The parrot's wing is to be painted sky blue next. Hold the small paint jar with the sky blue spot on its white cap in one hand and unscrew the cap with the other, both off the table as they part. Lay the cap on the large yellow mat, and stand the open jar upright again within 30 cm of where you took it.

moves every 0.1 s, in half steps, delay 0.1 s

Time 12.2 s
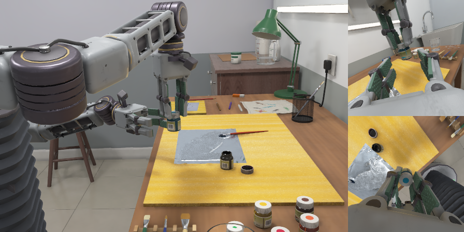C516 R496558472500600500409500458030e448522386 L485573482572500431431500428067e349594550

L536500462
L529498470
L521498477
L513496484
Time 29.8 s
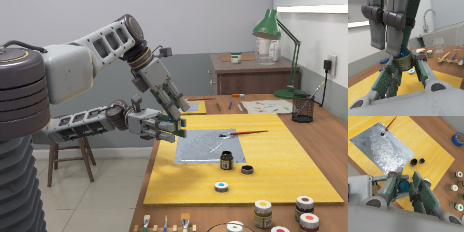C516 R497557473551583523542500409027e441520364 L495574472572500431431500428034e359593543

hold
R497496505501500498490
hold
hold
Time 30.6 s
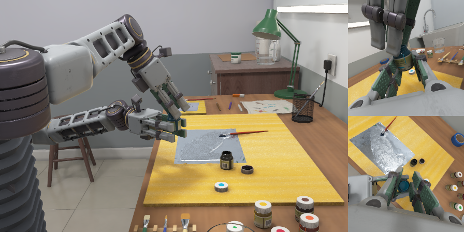C516 R497557473551583523542500409026e441520364 L495574472572500431431500428034e359593543

hold
L498496499500500500536
hold
hold
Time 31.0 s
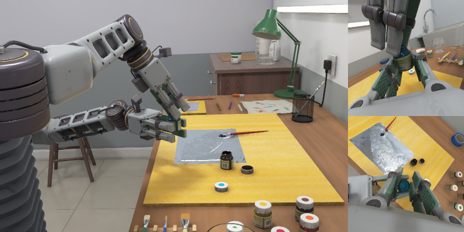C516 R497557473551583523542500409026e441520364 L495574472572500431431500428034e359593543

hold
hold
hold
L484496512
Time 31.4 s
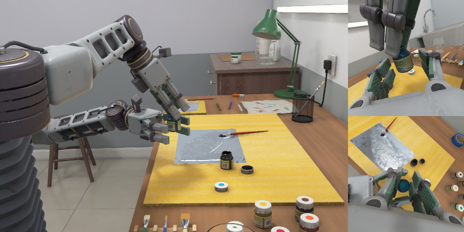C516 R497557474551583523542500409026e441520364 L495574471572500431431500428070e359593543

L462496534e466508521
R504496497 L441496555e445510534
R513496489e499494497 L430496563e435506542
R525504479500502500500 L437496559e440502541
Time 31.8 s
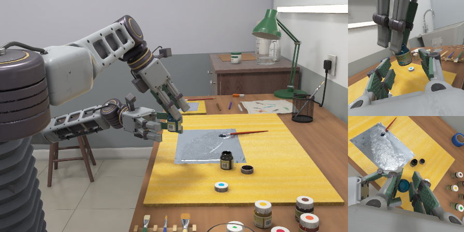C516 R498557473551583523542500409026e441521364 L489574478572501431431500428070e352594547

R534516470 L449496545
R537542468 L468496526
R535566469500502500500 L485496510
R527582476 L496498503
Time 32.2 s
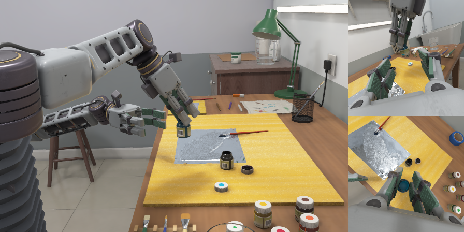C516 R504561468551583523541500409026e439521361 L478573487572500431431500428070e341594555

R516582483500502500500
R507574490
R502564496501502498500e499520506
R498548499501502498500
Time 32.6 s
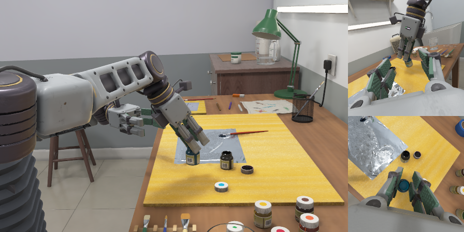C516 R509579464551583522540500408026e437528360 L478574488572500431431500428070e341594555

R497534501500502500500
R497522501
R497512501
R498504499
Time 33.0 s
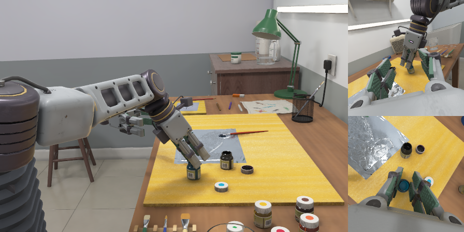C516 R509588464551583522538500408026e437530361 L478574488572500431431500428070e341594555

hold
hold
hold
hold
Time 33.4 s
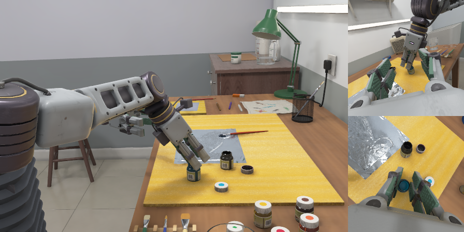C516 R509589464551583522538500408026e437531361 L478573488572500431431500428070e341594555

hold
L499498502
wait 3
R500500500500500500529
hold
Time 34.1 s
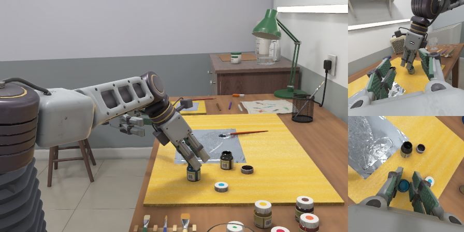C516 R509589464551583522538500408026e437531361 L478574488572500431431500428070e341594555

hold
hold
hold
hold
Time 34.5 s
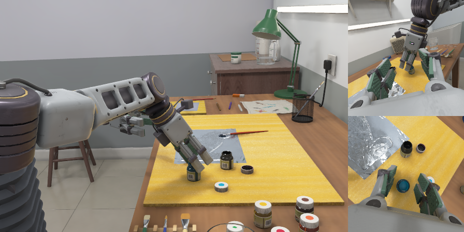C516 R509589464551583522538500408055e437531361 L478574488572500431431500428070e341594555

R494486499500500500524
R488468496
R477446492
R464428487
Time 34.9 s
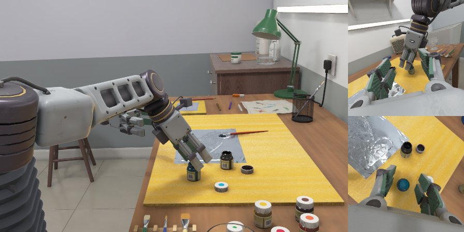C516 R509587463551583522538500408065e437530360 L478574488572500431431500428070e341594555

R451420481
R444418477
R446432478e485468472
R457448484e489474478
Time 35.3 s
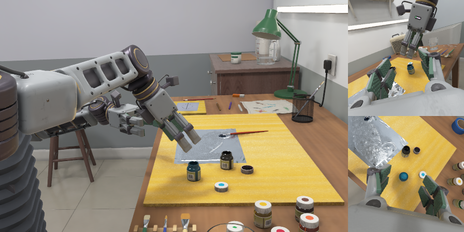C516 R499571460552583522539500408079e433525353 L478574488572500431431500428070e341594555

R470468489
hold
hold
hold
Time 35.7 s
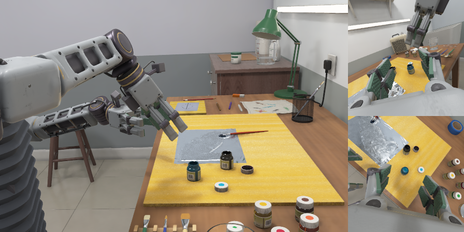C516 R493564457551583522538500408079e431521349 L478574488572500431431500428070e341594555

hold
R497496501
hold
hold
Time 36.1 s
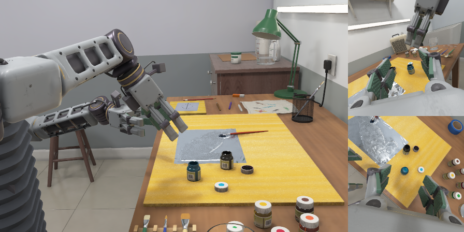C516 R493564457551583522538500408079e431521350 L478574488572500431431500428070e341594555

hold
hold
hold
hold
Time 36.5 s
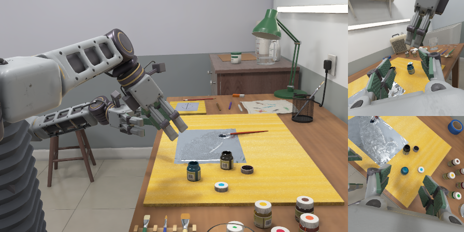C516 R493564457551583522538500408079e431521350 L478574488572500431431500428070e341594555

done
